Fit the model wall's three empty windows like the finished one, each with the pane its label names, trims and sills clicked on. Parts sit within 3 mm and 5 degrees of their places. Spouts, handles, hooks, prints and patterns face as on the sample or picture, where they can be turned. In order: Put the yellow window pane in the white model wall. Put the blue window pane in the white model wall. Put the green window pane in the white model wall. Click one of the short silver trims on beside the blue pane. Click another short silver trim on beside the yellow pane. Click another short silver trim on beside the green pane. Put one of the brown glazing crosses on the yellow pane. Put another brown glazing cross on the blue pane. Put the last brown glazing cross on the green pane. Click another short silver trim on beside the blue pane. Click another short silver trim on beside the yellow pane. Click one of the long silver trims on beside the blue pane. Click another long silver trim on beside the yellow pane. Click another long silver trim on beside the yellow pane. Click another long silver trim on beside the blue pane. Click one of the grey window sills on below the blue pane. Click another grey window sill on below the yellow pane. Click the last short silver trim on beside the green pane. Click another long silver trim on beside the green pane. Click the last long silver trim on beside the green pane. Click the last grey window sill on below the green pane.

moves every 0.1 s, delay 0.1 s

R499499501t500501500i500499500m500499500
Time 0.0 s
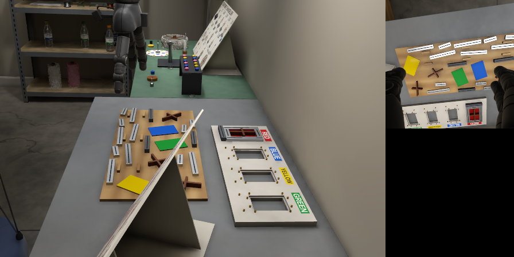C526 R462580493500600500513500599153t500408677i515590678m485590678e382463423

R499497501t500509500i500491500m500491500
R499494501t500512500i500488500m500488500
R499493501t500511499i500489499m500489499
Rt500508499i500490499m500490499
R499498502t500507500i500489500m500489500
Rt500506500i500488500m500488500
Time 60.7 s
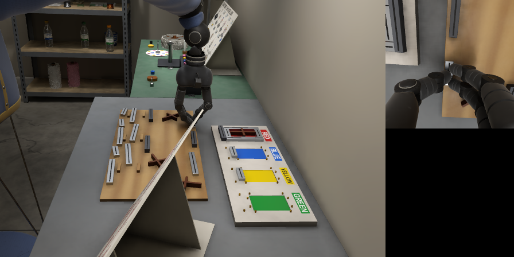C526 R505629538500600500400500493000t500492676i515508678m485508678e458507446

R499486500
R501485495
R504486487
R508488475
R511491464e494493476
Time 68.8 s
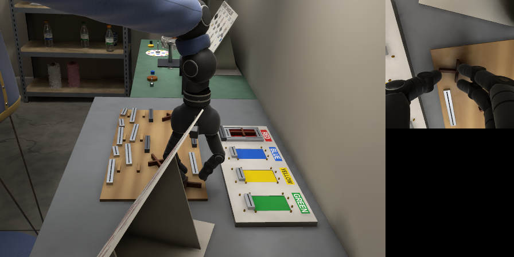C526 R505625450500600500401500512028t500474676i515524678m485524678e429504380

R499504499
R499505499
R499504500t500504500i500496500m500496500
R499503501i500495500m500495500
R499502501t500504500
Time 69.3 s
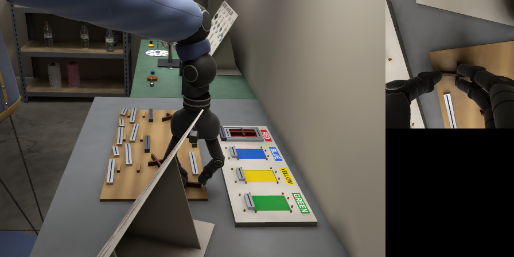C526 R505628450500600500401500513024t500476676i515523678m485523678e430505379

Rt500504500i500495500m500495500
Rt500504500i500501500m500501500
Rt500501500i500499500m500499500
Rt500504498i500496498m500496498
Rt500507497i500493498m500493498
Rt500509496i500492497m500492497
hold
R500497501t500509497
R500494501
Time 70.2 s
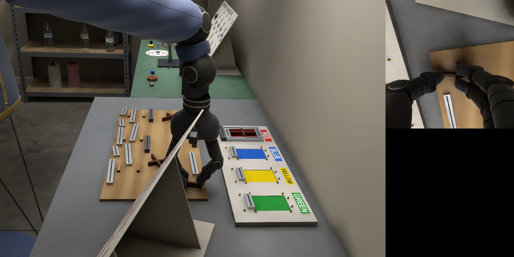C526 R505628450500600500401500513020t500479676i515520678m485520678e430506379

R499490501
R499486501
R505484503500499500500
R513485505500498500500
R525489509500497500500e513496520
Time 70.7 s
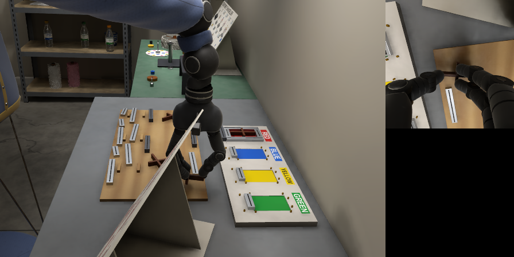C526 R507622450500600500401500512020t500478676i515520678m485520678e429504380

R536492513500495500500e520497530
R545495516499495499500e525502537
R549498517499495499500e527506541
R551499517500495499500e528509544
R551500517500495499500e528512546
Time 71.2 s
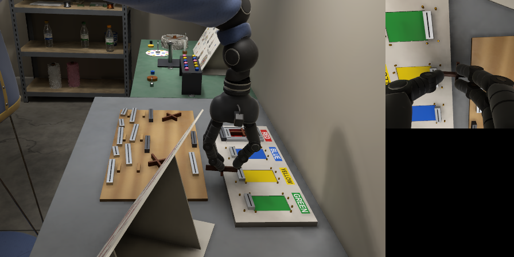C526 R529620457499600500400499503020t500478676i515520678m485520678e440502397

R547504516500495499500e526514546
R541506514500495498500
R529506510499496498500
R517504506499497499500
R506501503
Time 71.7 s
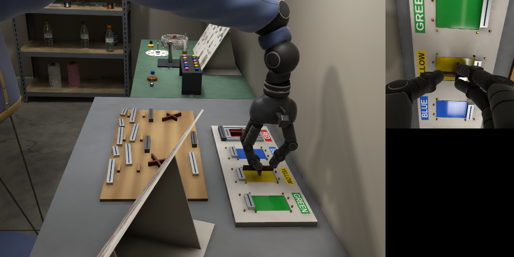C526 R551623463499600500400499495020t500478676i515520678m485520678e452508419

R501500501
hold
R499499501500500499500
hold
hold
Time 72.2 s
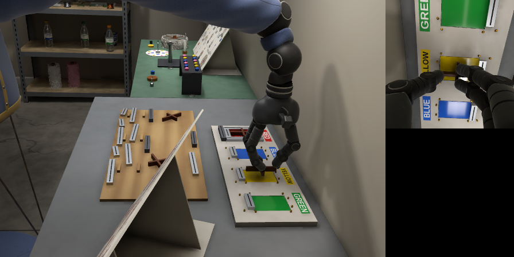C526 R552623464500600500400500494020t500478676i515520678m485520678e453509421

R498500499
R497501497
R497502498
R498503500
R498503502
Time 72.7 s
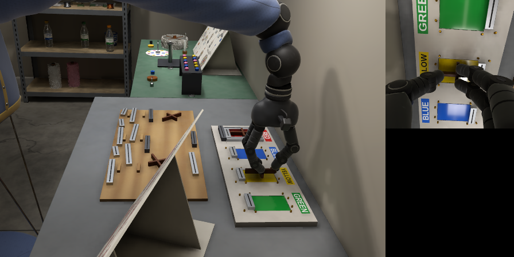C526 R552625463500600500400500494020t500478676i515520678m485520678e453509420

R498503502
R498503501
R499503501
R499502501
R499498501
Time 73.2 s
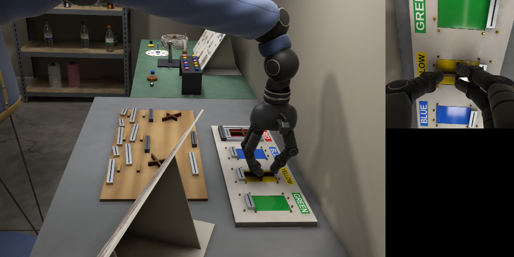C526 R551627463500600500400500494020t500478676i515520678m485520678e453511419

hold
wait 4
Rt500509497i500493498m500493498
R499497501t500504498i500497499m500497499
Rt500498500i500502500m500502500
R499496501t500496500i500504500m500504500
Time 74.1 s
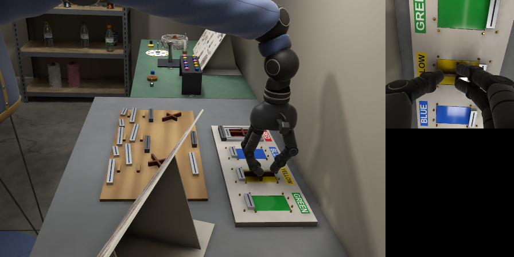C526 R551626463500600500400500494020t500478676i515520678m485520678e453510419

R499493501t500495500i500505500m500505500
R498490501t500504500i500496500m500496500
R493491502500499500500t500504500i500495500m500495500
R486493503500497500500t500504500
R474495505500495500500i500499500m500499500
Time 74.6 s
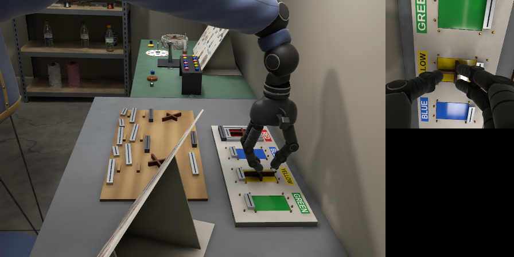C526 R550623463500600500400500493020t500478676i515520678m485520678e452508418

R463497507500493500500t500504499i500497499m500497499
R455498509500493500500t500501500i500499500m500499500
R451499510500493501500t500504499i500497499m500497499e486492475
R449499510500493501500t500500501i500500501m500500501e486492477
R449498510500493501500t500502500i500499500m500499500e486493478
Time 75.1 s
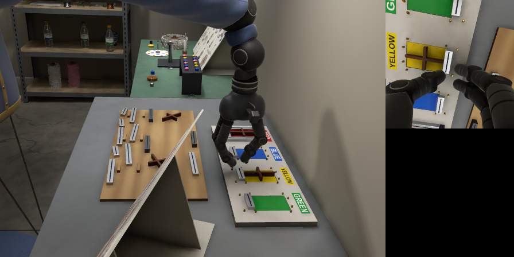C526 R530623467501600500402501481014t500481676i515517678m485517678e445503405

R449499510501493501500t500499501i500501501m500501501e487495480
R449499510501493501500
R448499510500493501500
R450500510500493501500
R454503509500493502500e492499488
